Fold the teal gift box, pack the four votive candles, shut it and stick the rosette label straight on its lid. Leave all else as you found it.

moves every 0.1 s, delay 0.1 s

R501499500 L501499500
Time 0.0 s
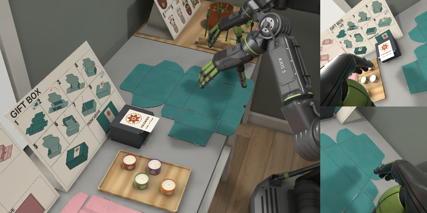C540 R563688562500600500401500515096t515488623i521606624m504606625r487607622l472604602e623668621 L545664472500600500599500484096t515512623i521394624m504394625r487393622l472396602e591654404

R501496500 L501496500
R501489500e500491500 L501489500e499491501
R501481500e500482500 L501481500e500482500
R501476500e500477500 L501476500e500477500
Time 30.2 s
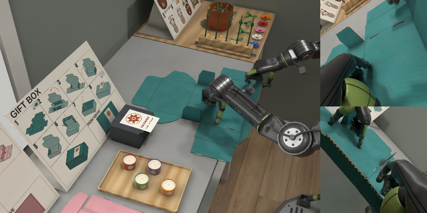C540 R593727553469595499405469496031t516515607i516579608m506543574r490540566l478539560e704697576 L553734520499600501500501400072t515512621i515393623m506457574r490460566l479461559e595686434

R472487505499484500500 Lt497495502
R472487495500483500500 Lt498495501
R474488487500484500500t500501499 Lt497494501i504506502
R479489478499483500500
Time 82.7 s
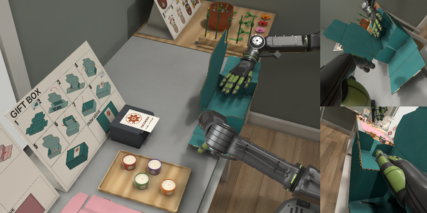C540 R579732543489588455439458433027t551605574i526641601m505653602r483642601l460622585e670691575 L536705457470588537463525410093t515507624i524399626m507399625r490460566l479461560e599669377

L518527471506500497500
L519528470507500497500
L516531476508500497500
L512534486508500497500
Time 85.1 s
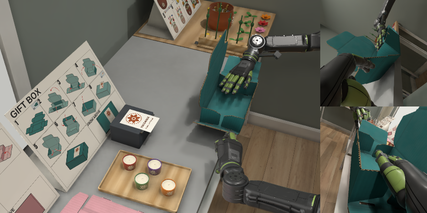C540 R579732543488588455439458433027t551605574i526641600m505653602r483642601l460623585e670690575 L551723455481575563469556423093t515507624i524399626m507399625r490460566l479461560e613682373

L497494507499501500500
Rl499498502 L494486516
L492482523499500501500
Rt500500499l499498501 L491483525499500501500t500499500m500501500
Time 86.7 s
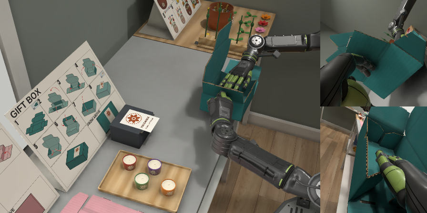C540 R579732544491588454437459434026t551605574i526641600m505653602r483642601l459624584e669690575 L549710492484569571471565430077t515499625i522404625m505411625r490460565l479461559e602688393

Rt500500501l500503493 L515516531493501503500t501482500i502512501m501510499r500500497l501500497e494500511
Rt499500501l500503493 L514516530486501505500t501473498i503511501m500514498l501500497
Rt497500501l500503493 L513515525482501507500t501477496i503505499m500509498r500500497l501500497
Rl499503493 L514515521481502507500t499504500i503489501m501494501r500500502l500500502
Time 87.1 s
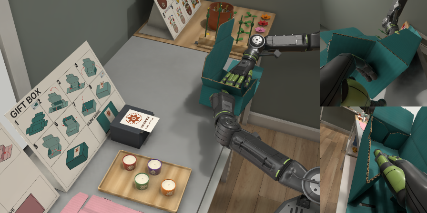C540 R579732545490588453437458435027t554604574i526641600m505653602r483642601l459627580e670690575 L552715501481575563469557424034t516477624i520430625m506427624r490460563l479461556e601688397

Rt498500501l499503493 L510513516480501507500t499515501i503482501m501485502l500500502
Rt499501501l500501497 L505511511480500508500t499511501i504487501m501486503
Rt501500500l501498503 L502508504482500508500t500504500i502498500m501491501r500500502l500500502
Rr500499500l501497505 L502507499482500508500t500496500i500501500m500496500
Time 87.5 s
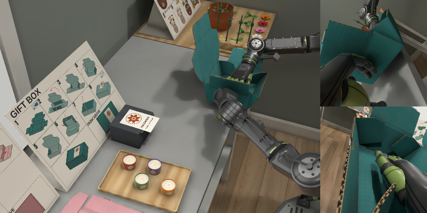C540 R580736544493588453436460434027t551605575i526641600m504653602r483642601l459628579e670691575 L555721507472587542463531412054t515485624i525416625m507417626r491460565l479461558e594680399

Rt504499499r500503496 L502506498482500507500i499505500m500504500
Rr500504496 L502506498483500507500t500496500i499506500m499506500
Rr500504495 L500507498484500507500t500496500i500512500m500512500
Rr499503496 L499506497486500506500t500496500i500511500m500513499
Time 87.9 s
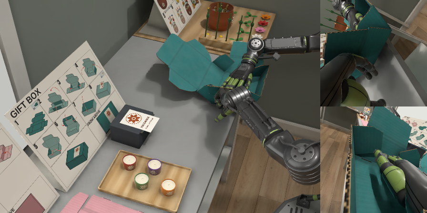C540 R580736543494588453436460434028t554604574i526641600m504653602r483643600l460625583e669691575 L555724505462591519461503408046t515481625i524422625m506420626r491460566l479461560e588674404

Rt501500500 L500504497490500504500i500505500m500506500
Rr500501499 Lt500497500i500503500m500505500
L501499499t500499500i500501500m500501500
L501499499500500500500t500495499i499504499m500504499r500500499l500500499
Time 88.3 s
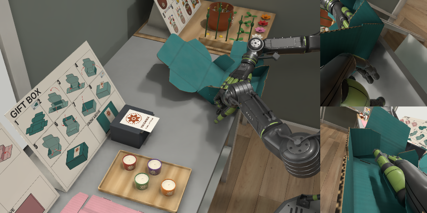C540 R580736544494588453436460434028t556604574i526641600m504653602r482645597l460625583e669691574 L554726504458590508461490408032t515477625i524430625m506430626r491460566l479461560e587672407

Lt501488498i499507499m500507498r500500497l500500497
Lt501486497i499507499m500507498l501500497
Rt501500500 L501498500t500502501i500498501m500498501r499500501l500500501
L502498499i501495501l500500502
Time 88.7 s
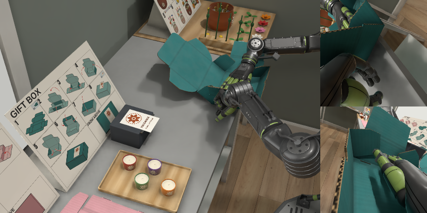C540 R580736544494588453436460434028t556604574i526641600m504653602r483645598l460625583e669691574 L554726504458590508461490408014t516466622i523437624m506437624r491460564l479461557e587672407

Rt499500500
Rt497501500 Ll500500501
Lt500501500
Rt499501500
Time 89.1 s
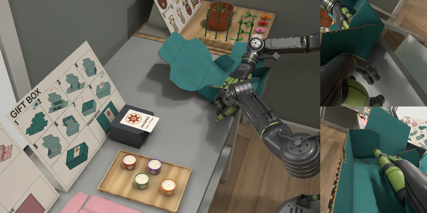C540 R580736544494588453436460434028t555604574i526641600m504653602r483645598l460625583e669691574 L554726503458590508461490408027t515474625i524432625m507432626r490460566l479461559e587671407

Rt501500500 L499498496e499496497
L494496482e500493488
R501496501t501500500 L489494469
R503485505501500500500t501499500 L487493463
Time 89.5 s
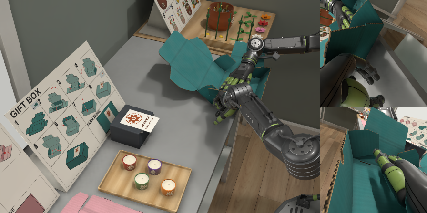C540 R580736544494588453436460434028t555604574i526641600m504653602r483645598l460625583e669691574 L552725499458590508461490408028t515474625i524432625m507432626r490460566l478461560e587670404

R506474511503501499500t499500500 L487488464t500502500i500499500m500499500
R511475517508502496500t497501500 L488472473
R515482520513503493500t494502500 L490457483t500503500i500497500m500497500
R515488520515504492500t498501500 L492450491
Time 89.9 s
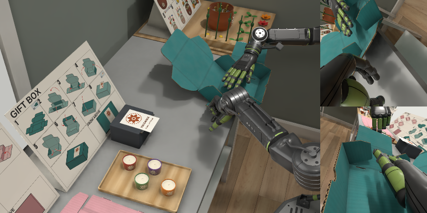C540 R584727549497592461434469432028t555604574i526641600m504653602r483645598l460625583e673687580 L546716485458590508461490408030t515476625i524431626m507431626r490460566l478461560e588665393

R514491518516504491500t502499500 L492448499502499499500t500503500i500497500m500497500
R515493517516504491500 L492449512505498496500e490482510
R514493518516503492500 L492453522508497494500t500503500i500497500m500497500
R515493518516503491500 L493456531511496493500
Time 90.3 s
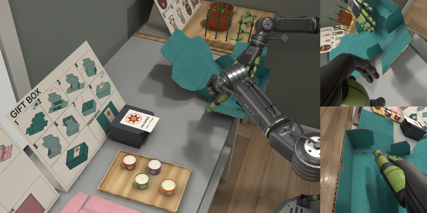C540 R590724558508598484427494432028t555604574i526641600m504653602r483645598l460625583e677679587 L542695487461591512463496407036t515479625i524428626m507427626r490460566l478461560e586657393

R515493517516504491500 L495463532511496493500
R515494517516504491500 L498479520507497495500
R514493517516503491500e497484507 L500492506
R514493517516503491500i500501499
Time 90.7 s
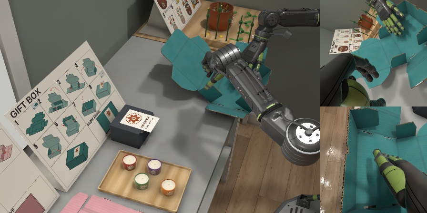C540 R597722567521598506425520438028t555604574i526642600m504653602r483645598l460625583e678673591 L541683498469592522468511406040t515480625i524426626m507425626r490460566l478461560e582655401

R513493515515503492500
R508496508509502496500i501502497
Ri500501498
R501499500
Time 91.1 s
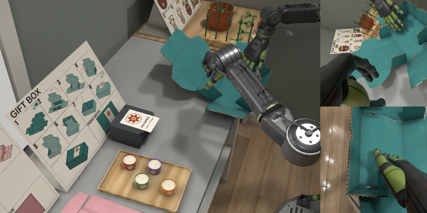C540 R601720572530593521425537445029t555604574i526642599m504653602r483645598l460625583e677669593 L541682498468592522468511406040t515481625i524426626m507425626r490460566l478461560e582655401

Ri500501499
Ri500501499
hold
Ri500501498
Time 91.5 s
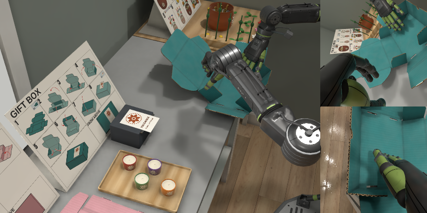C540 R601720572530593522425537445028t555604574i526642600m504653602r483645598l460625583e677668593 L541682498468592522468511406040t515481625i524426626m507425626r490460566l478461560e582655401

R501498499
hold
Ri501503496
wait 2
Lt500502500i499498500m500501499
Ri500503496 Lt500509501i498490501m499513492
Lt500520501i496480501m498525477
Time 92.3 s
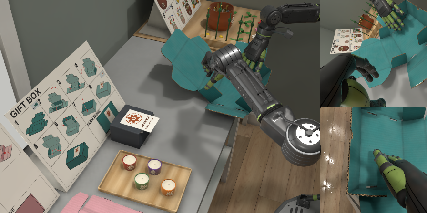C540 R601720572530593521425537445028t555604574i527641601m504653602r483645598l460625583e677668593 L541683498468592522468511406041t515481625i524425626m507426625r490460566l478461560e582655401

Lt501523500i494474499m499527459
Lt500522498i494483498m502517463
Lt500513497i495490497
Lm500500490
